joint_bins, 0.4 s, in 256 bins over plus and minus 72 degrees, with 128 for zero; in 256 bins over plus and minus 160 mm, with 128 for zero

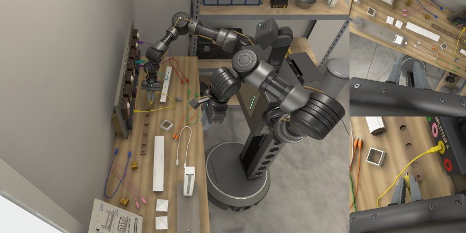R joints 96 43 -120 90 -40 16 -113, 590 -263 888, 13 44 -89, 96 -28 0, 12. L joints 166 29 -123 109 -77 52 -21, 413 250 1334, 20 0 -98, 0 -100 0, 26. Torso joints 738. Base. Camera 606 750 2101, -9 -58 -81, -99 16 0

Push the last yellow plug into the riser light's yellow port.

133 129 138 144 117 103 178 0 128 128 128 128 128 128 128 61 128 128 128 128
